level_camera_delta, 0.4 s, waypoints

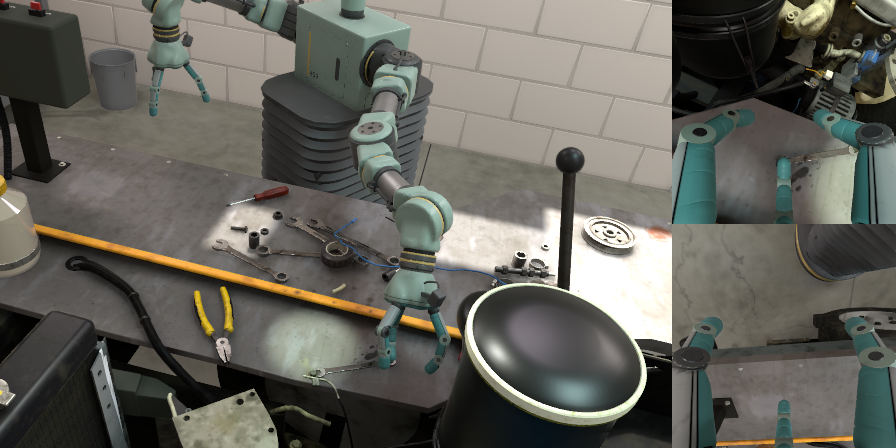R -348 676 1376, 0 100 0, 65 0 -76, 142, tips 0 -82 147, 71 41 147, -71 41 147. L 176 767 663, -9 79 -61, -72 -48 -51, 76, tips 0 46 146, 40 -23 146, -40 -23 147. Camera 796, 5 60 80, 100 -9 0

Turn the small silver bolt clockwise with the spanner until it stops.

R500500500500500500500 L500508505502500501499t500500500i500500500m500500500
